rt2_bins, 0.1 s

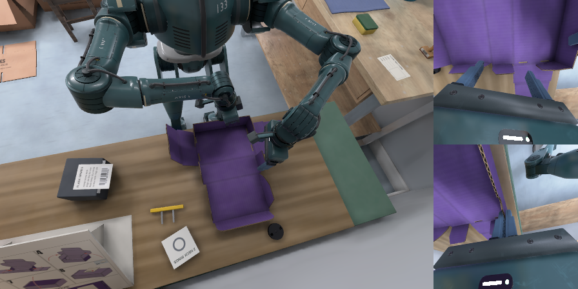R 357 64 835, 1 31 -95, -100 3 0, 3. L 518 110 871, -3 -14 -99, -95 32 -2, 90. Base. Camera 684 -130 1463, -35 17 -92, 25 97 8

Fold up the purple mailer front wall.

0 128 128 128 128 128 128 254 129 133 123 126 130 150 46 128 128 128
